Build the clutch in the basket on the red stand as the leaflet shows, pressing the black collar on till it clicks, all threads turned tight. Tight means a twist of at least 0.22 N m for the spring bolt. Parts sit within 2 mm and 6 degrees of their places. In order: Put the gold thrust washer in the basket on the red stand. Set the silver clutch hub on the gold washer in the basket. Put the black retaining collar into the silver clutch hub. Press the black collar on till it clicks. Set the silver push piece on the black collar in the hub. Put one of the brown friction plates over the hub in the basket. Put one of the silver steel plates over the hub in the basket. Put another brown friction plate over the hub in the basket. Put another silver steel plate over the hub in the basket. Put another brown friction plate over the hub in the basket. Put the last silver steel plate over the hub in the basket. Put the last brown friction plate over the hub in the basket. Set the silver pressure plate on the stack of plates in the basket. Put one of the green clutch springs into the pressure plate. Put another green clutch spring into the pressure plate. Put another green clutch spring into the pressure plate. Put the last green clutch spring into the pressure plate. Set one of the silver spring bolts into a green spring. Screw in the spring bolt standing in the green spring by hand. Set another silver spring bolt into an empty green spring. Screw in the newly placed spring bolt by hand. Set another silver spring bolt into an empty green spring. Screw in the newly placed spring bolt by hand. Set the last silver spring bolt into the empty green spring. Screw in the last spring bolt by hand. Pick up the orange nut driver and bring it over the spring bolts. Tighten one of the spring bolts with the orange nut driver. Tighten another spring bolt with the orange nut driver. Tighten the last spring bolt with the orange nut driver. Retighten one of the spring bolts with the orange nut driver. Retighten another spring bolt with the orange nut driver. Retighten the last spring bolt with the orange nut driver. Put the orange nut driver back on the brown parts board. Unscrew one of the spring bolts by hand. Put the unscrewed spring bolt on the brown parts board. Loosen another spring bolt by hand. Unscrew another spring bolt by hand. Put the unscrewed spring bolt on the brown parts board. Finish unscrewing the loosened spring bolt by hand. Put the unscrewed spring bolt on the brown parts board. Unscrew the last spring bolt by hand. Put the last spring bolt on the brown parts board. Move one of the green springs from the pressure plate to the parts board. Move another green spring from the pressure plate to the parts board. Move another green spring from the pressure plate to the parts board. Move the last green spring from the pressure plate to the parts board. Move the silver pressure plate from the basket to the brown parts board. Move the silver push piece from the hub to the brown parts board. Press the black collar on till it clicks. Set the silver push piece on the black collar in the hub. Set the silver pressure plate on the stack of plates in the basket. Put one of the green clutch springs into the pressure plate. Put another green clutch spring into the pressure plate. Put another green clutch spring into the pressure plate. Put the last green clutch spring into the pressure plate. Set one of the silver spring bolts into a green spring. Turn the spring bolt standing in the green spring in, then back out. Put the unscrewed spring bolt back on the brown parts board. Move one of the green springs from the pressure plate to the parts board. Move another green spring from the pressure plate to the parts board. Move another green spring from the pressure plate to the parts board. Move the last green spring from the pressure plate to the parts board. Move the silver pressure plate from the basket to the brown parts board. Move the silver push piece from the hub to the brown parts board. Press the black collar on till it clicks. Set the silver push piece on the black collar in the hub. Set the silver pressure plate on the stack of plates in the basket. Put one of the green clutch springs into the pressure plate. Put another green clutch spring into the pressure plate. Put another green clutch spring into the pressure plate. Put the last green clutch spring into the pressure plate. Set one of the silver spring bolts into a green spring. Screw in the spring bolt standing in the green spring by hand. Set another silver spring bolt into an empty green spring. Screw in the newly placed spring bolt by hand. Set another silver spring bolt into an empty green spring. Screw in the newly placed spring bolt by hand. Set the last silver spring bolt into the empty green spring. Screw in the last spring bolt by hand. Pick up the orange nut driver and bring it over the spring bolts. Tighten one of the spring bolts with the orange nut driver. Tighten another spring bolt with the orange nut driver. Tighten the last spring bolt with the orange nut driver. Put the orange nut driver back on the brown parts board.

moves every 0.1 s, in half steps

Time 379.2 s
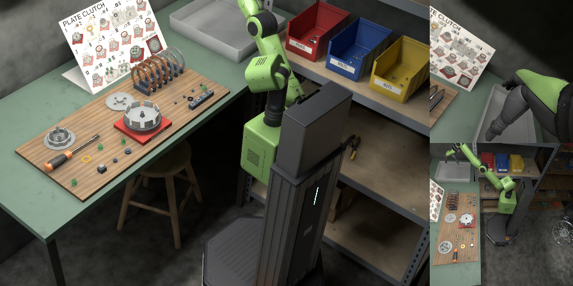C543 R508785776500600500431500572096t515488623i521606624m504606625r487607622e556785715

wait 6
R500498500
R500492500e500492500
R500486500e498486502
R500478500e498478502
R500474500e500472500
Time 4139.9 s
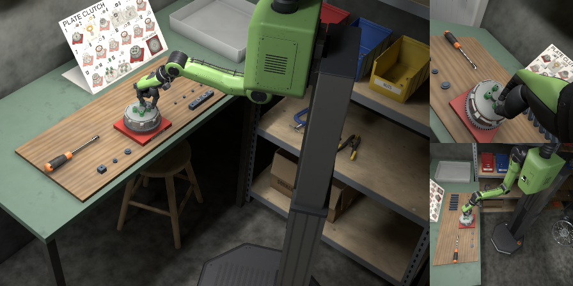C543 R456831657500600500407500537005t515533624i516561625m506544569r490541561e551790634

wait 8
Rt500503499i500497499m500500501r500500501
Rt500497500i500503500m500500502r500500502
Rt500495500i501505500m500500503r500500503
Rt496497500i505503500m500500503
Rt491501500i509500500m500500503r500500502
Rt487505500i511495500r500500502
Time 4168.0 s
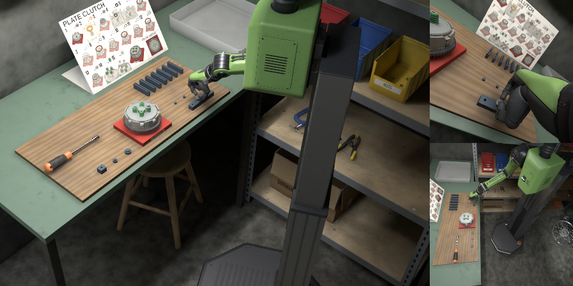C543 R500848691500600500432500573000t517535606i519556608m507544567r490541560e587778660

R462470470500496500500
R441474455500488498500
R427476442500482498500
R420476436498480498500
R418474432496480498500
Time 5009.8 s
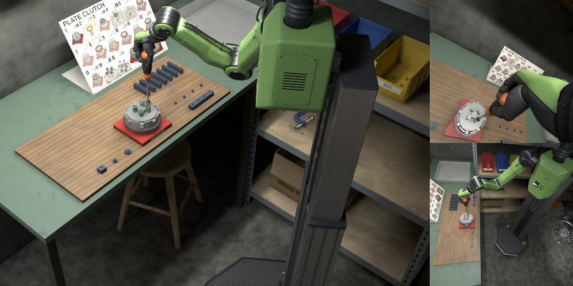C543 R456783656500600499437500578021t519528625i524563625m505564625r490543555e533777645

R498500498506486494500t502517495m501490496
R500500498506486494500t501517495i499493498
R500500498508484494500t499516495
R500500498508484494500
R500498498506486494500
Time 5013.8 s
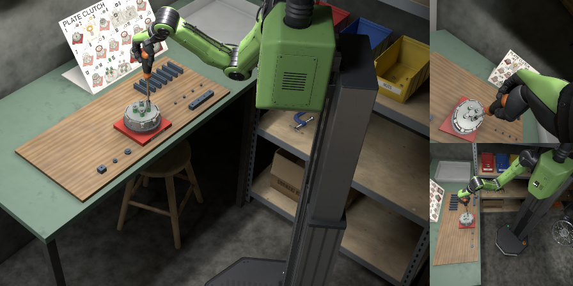C543 R456783656504600504429500571022t512527624i524562625m506566626r490543555e532777645

hold
hold
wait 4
R500500498t501508498i500498499m500494498
Rt500500501i500499500m500499500
Rt500499500i500502500m500502500
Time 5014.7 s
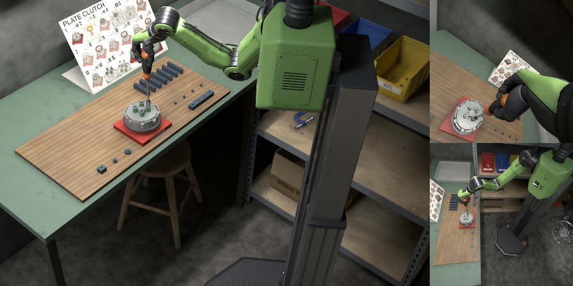C543 R456783656504600504429500571023t514526625i524563625m506566626r490543555e532777645

Rt500498500i500503500m500503500
Rt500497499i500505500m500504500
Rt500493500i500509501m500507500r500499503
Rt500491500i500512501m500510500r500499505
R500500498t501493500r500499505
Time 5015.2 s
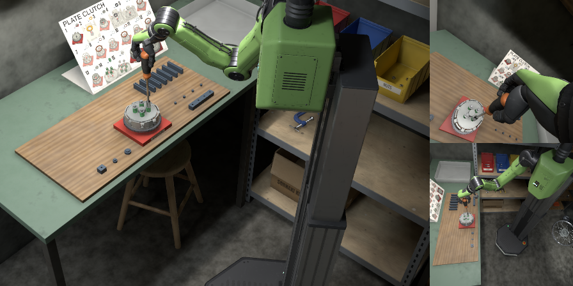C543 R456783656504600504429500571040t514519624i524573625m506575626r490542558e532777645

Rr500499505
R500500498500500500500r500499505
Rr500499504
Rr500499503
hold
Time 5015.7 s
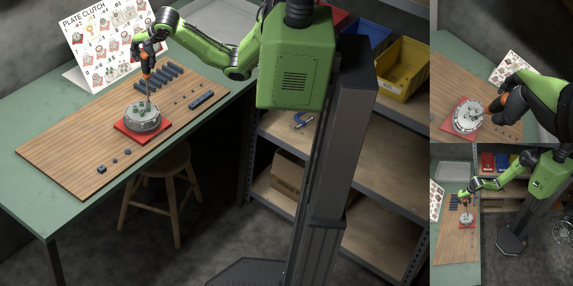C543 R456783655504600504429500570048t515515624i524578626m506579626r490541565e532777645

hold
hold
hold
hold
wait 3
R500500500502498498500
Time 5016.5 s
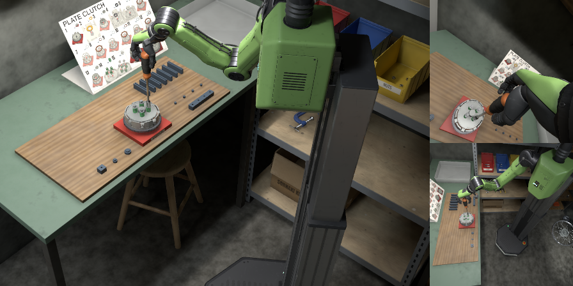C543 R456783655504600504429500570048t515515624i524578626m506579626r490540566e532777645

R500500502504494498500
R498498502506488496500
R498500502508484494500
R498500500510482491500
R498500500510480491500
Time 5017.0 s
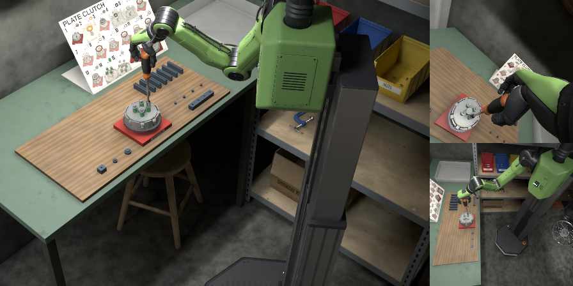C543 R456783656508599511421500561048t515515624i524578626m506579626r490540566e532777645

R498500502510480493500
R498500502510482493500
R500500502508486496500
R500500500506490496500
hold
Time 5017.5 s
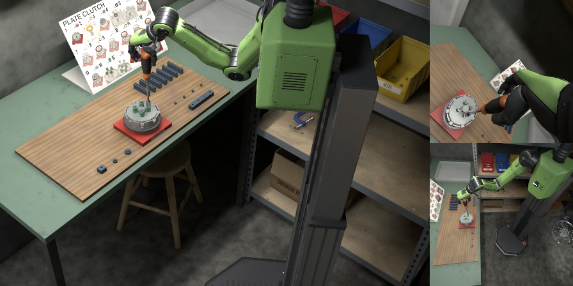C543 R456783657511598519413500550048t515515624i524578626m506579626r490540566e532777645

hold
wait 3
Rt500505500i499494500m500494500
hold
Rt500505500i500494500m500494500
Rt500504500i500494500m500494500
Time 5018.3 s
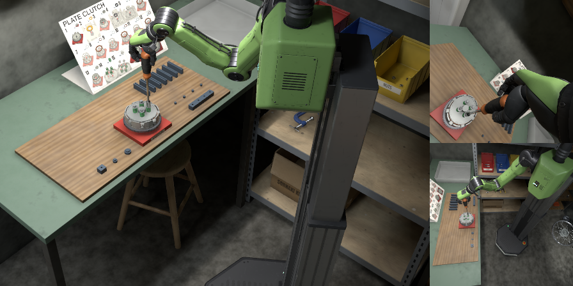C543 R456783657511598519413500550038t515520624i523572626m506573626r490540566e532777644

Rt500504500i500494500m500494500
Rt500504500i500494500m500494500
Rt500504500i500494500m500494500
Rt500501500i500496500m500494500
Rt500499500i500499500m500494500
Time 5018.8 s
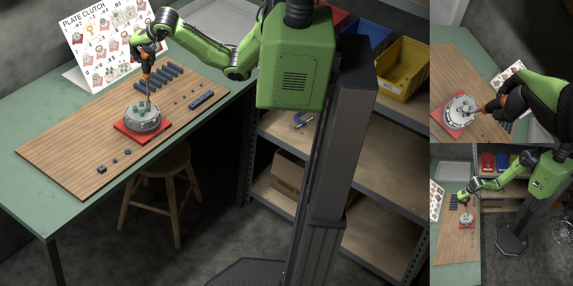C543 R456783657511598519413500550027t515523625i524565626m506564626r490540566e532777644

Ri500500499m500496499
Rt501510498i499495498
Rt501516497i499492498m500496498r500500497
Rt501514497i499493499
Rt501514497i499492498m499495497r500500497
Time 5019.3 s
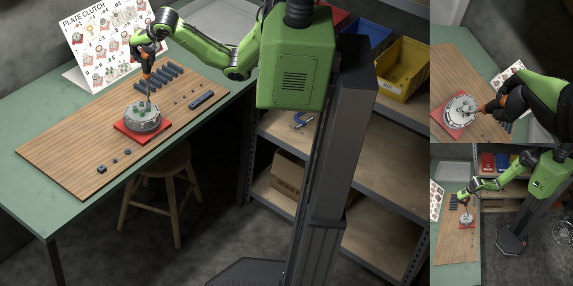C543 R456783657511598519413500550024t515524624i524564626m507562626r490540564e532777644

Rr500500497
Rt501514497m500494497
Rr500500497
Rt501515497i499492498r500500497
hold
Rr500501498
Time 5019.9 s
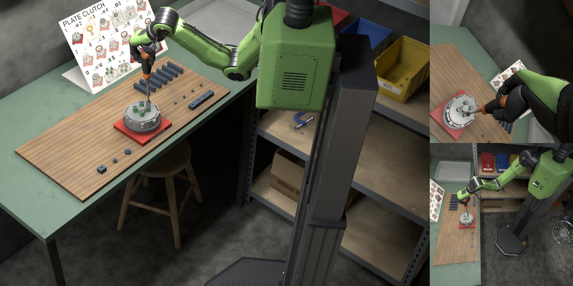C543 R456783657511598519413500550024t515524625i524563626m507562625r490541558e532777644

Rt502516496r500501498
Ri498491497
Rt502517496r500501499
Rm499493497
R500500500498504502500r499502499
R500500500496508502500t502518495i499490497
R500498502496510502500
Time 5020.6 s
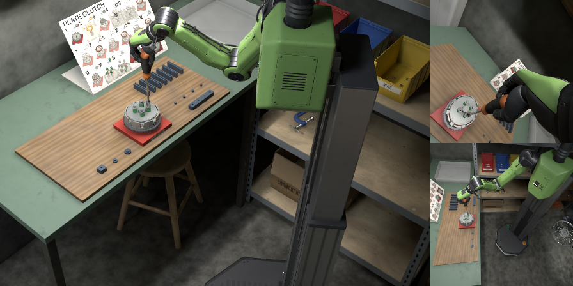C543 R456783657511598517415500552024t515524624i524563625m506562625r489543556e532777644

R500498502496510502500
R500500502496510504500i498490497
R502500500496508504500
R502498500496508502500
hold
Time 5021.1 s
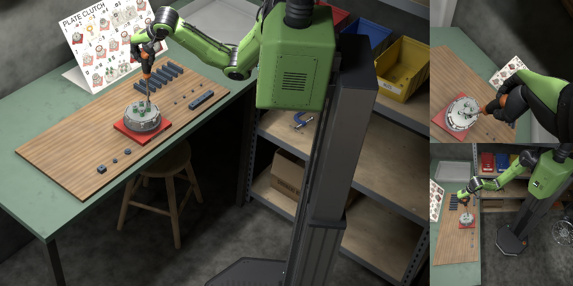C543 R456783657509599513419500559023t515524624i524563626m506562625r489543556e532777645

hold
R500500500500502500500
hold
hold
hold
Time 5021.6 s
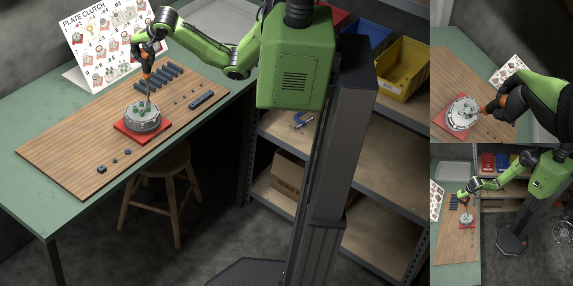C543 R456783657509599512420500560023t515524624i524563626m506562625r489543556e532776645

R500500498498502502500
R500500498498506502500
R500498500496508502500
R500498500496506502500
R500500500498504502500
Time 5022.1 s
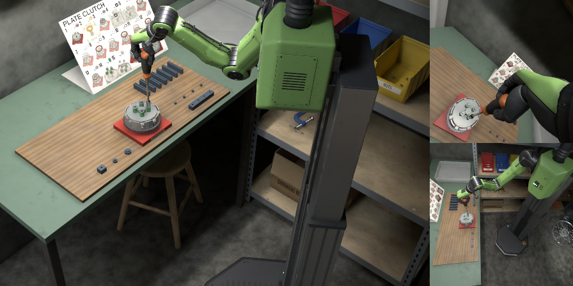C543 R456783657508599509423500564023t514524624i524563626m506562625r489543556e531776645

Rt504518496i498489497
hold
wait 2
R500496500
R500494500
hold
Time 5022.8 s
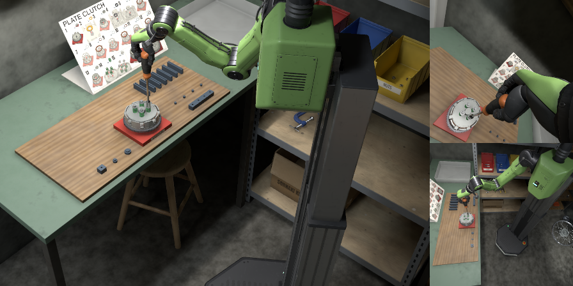C543 R456783657508599509423500564024t515524625i524563626m506562625r489543556e531776645

hold
R500496498
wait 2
R500494500
R500492498
hold
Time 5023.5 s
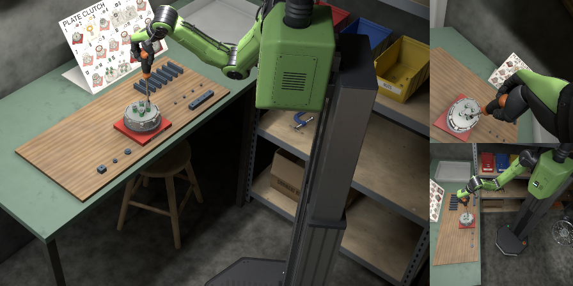C543 R455783657508599509423500564024t515524625i524563626m506562625r489543556e531776645

Ri498488496m500494498
hold
hold
R502496500
hold
hold
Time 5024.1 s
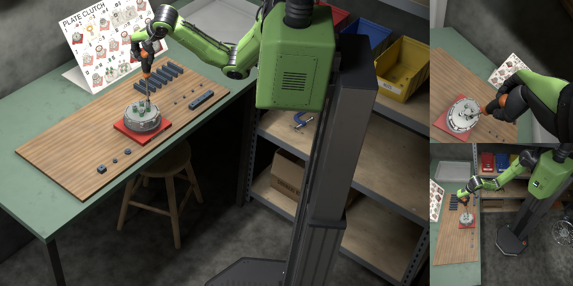C543 R456782657508599509423500564024t515524625i524563626m506562625r489543556e531776645

hold
R500492498
R500488498500500500500
R500486498
R500490498
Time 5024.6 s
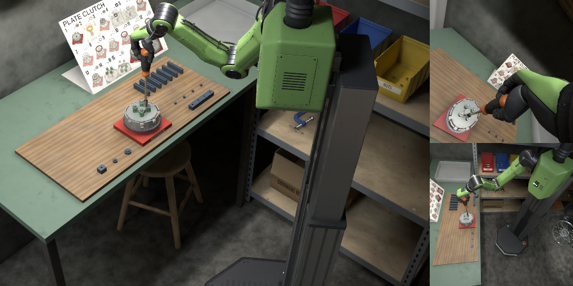C543 R456780657508599510423500564024t516524625i524563626m506562626r489543556e530776646

R500494500
hold
R502498500
hold
hold
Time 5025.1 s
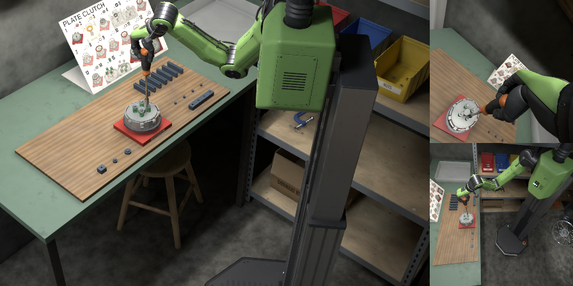C543 R456780657508599510424500564023t516524625i524563626m506562626r489543556e530775646

hold
R500486496502496500500
R500474494504494500500
R502466492504494500500
R502470492504494500500
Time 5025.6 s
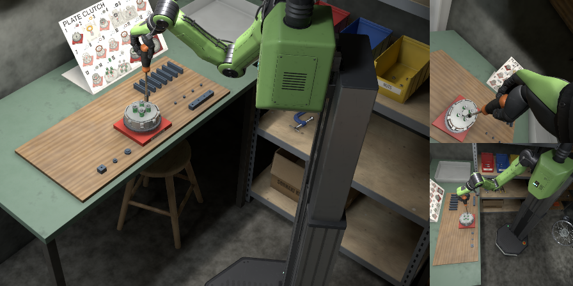C543 R456775656508599512421499562023t516524625i524563626m506562626r489543556e528774646

R502480494t501518495i497487495
hold
R500498500500500500500
hold
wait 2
B500500501
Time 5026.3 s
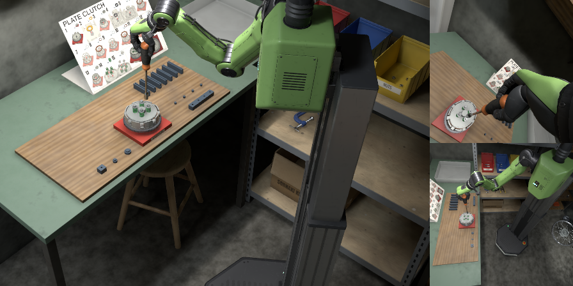C543 R456773656507599513420498560024t514524624i523563625m506562625r489543556e526774646

B500500505
B500500512
B500500520
B500500526
R498498496 B500500532
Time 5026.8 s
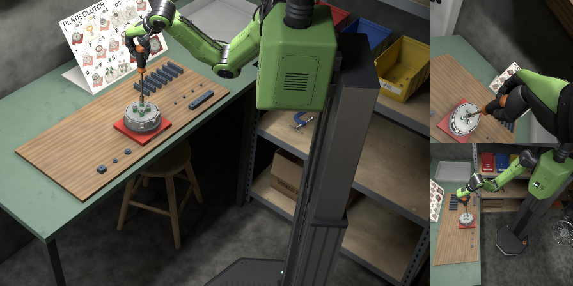C543 R452773650507599513417498556024t514524624i523563625m506562625r489543556e522774643

B500500537
Rt504519495i498488496m500495498 B500500543
B500500549
B500500555
B500500560
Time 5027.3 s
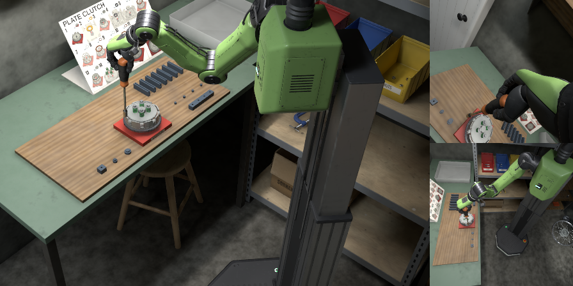C543 R439773630504599514409498542024t515524624i523563625m506562625r489543556e510774634

B500500565
B500500569
R500500498500498500500 B500500573
B500500577
B500500580
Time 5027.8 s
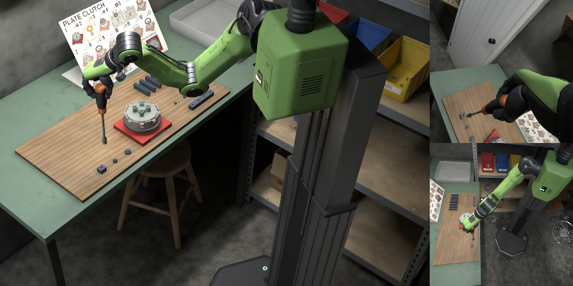C543 R426773595501599515402498518024t515524624i523563625m506562625r489543556e494774617

R502498498 B500500583
R502498498t502519495m500495499 B500500585
B500500587
B500500589
B500500590
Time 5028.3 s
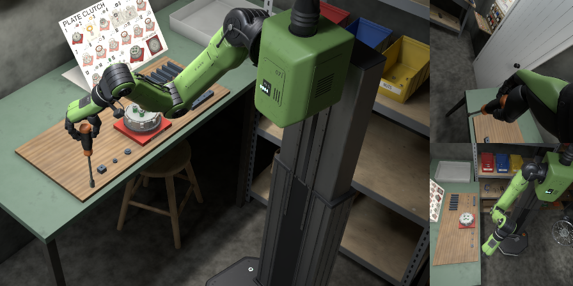C543 R423773549496599514401498487024t515524624i523563625m507562626r489543556e481774591

B500500590
B500500591
B500500591
B500500590
B500500587
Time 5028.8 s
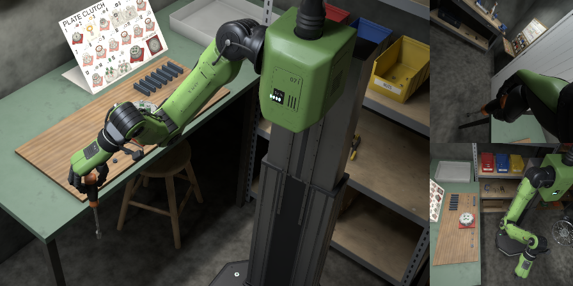C543 R435773503492599512410498456024t515524624i523563625m507562626r489543556e477774561

B500500586
B500500583
B500500581
B500500577
B500500574
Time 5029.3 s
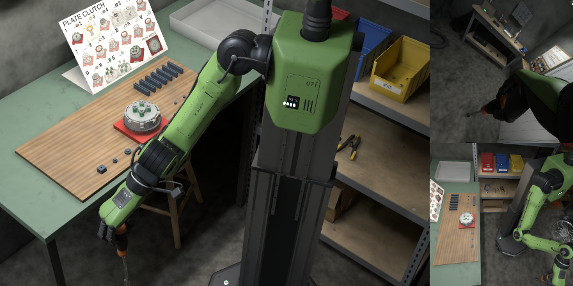C543 R458773466489599509427498432024t515524624i523563625m507562626r489543556e481774534

B500500570
B500500565
B500500560
B500500555
B500500550
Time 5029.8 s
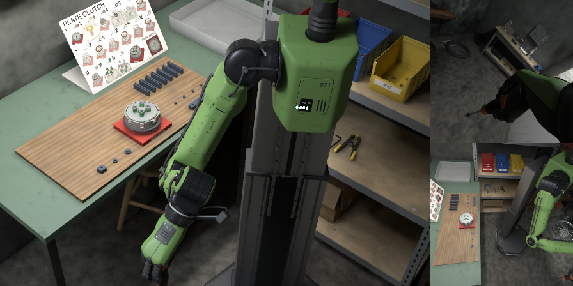C543 R483773443487599507444498417024t515524624i523563625m507562626r489543556e490774514

B500500544
B500500538
B500500532
R498500502 B500500526
B500500520
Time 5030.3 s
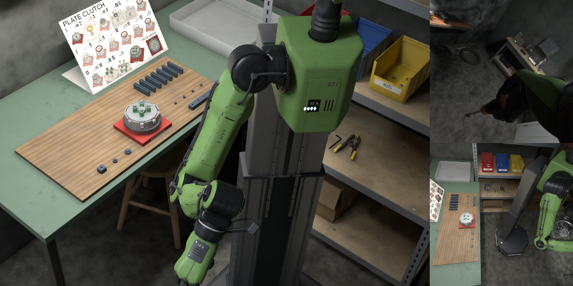C543 R500773433486599505455498411024t515524624i523563625m507562626r489543556e497774504

B500500513
R500498502500502500500 B500500506
B494500501
R500498500 B480500500
R500498504498500500500 B465500500
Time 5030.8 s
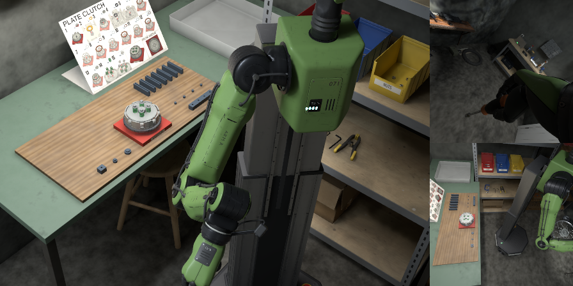C543 R502774433486599505457499410024t515524624i523563625m507562626r489543556e498774505

R499494512 B458500500
B463500500
B477500500
B492500497
B501500491
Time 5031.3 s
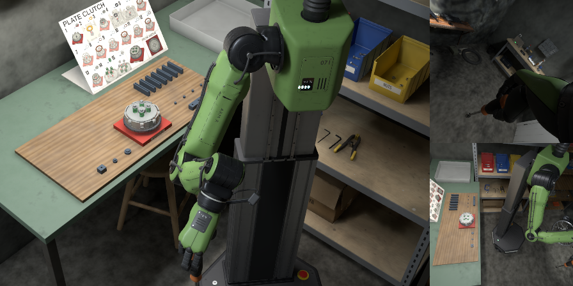C543 R500772451486599503457497410024t515524624i523563625m507562626r489543556e496774520

B502500481
Rt501518495m500494497 B501500470
B500500460
R499494512 B500500452
B500500445
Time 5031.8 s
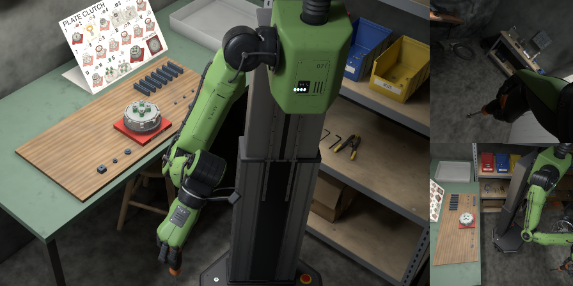C543 R486773458486599505447497415024t514524624i523563625m507562626r489543556e490774528

R500502494 B500500437
B500500431
B500500425
R498496508500500500500t503518495 B500500421
R500498504 B500500418
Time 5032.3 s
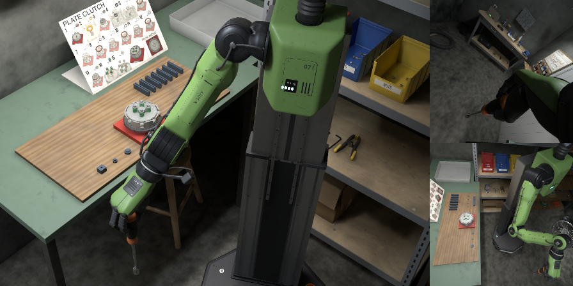C543 R458773482488599509428498431024t514524624i523563625m507562626r489543556e479774550

B500500415
B500500414
B500500414
B500500416
B500500417
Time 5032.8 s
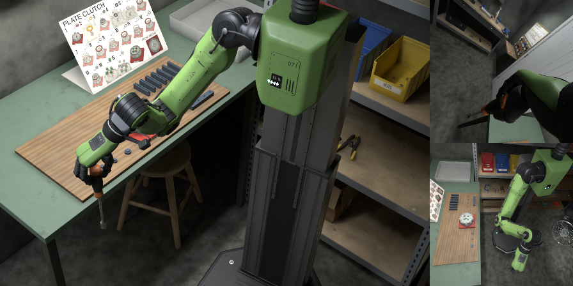C543 R433773519492599512410498456024t514524624i523563625m507562626r489543556e474774578

B500500421
B500500426
B500500432
B500500439
B500500446
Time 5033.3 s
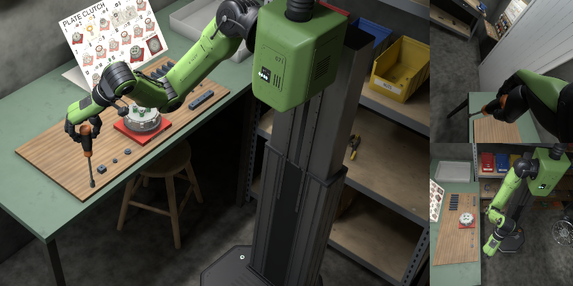C543 R423773556495599514402498480024t514524624i523563625m507562626r489543556e477774602

B500500454
B500500463
R502498498 B500500473
B500500482
R500498496t504518496m499495498
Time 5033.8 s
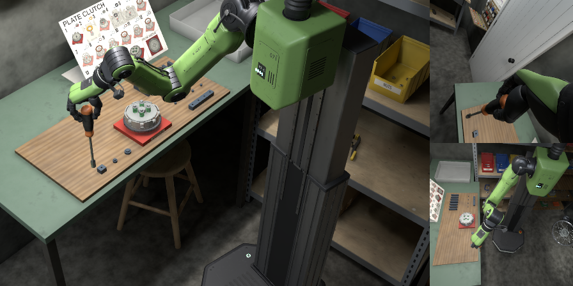C543 R421773574497599514400498493024t514524624i523563625m507562626r489543556e481774613

hold
hold
hold
hold
hold
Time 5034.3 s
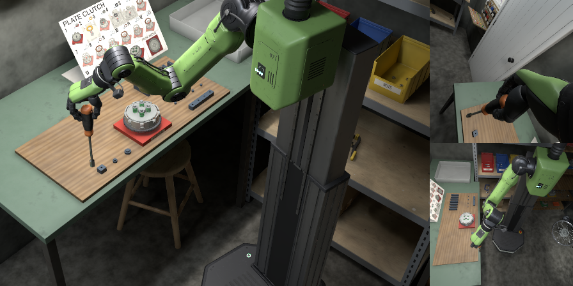C543 R421773574497599514400498493024t516524624i523563625m506562626r489543556e481774613

hold
hold
Rt501518496i499488496
hold
hold
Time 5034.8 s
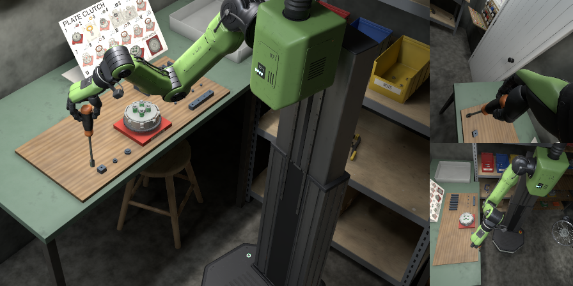C543 R421773574497599514400498493023t515524625i524563625m506562626r489543556e481774613

hold
hold
R500500500
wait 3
R495502512502504500500
R487506527506508498500
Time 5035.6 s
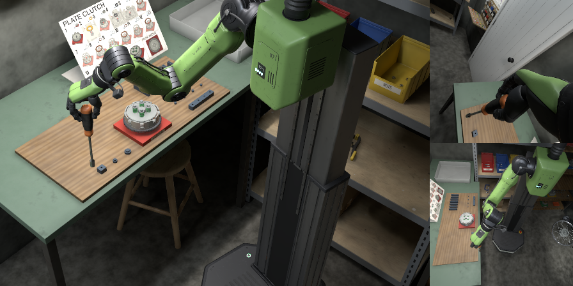C543 R420773575497599515400498494023t514524625i524563625m506562626r489543556e480774614

R477514549510516495500
R468520568512524495500
R461524586516530495500
R459524594518532495500t503518496
R461522598518532495500
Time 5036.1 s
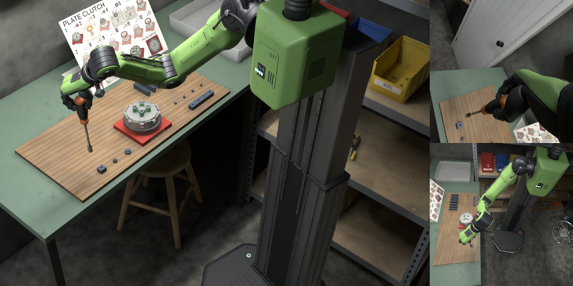C543 R412779593506596526401502515023t514524625i524563625m506562626r489543556e477769624

R466518600518532493500
R470516602518534493500
R472514602516534493500
R477512597516532495500
R483508589514528495500
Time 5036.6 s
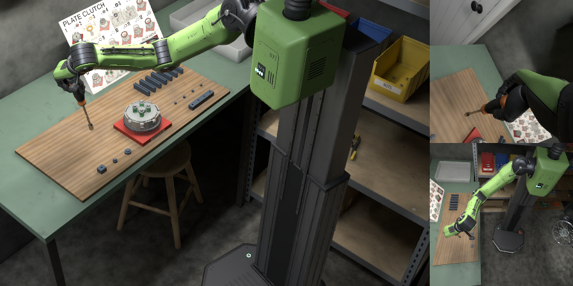C543 R405783619521591535410504543023t515524625i525563625m506562626r489543556e473761634

R490504569510520495500
R494500544506514498500
R499498520
R502498508502502500500
hold
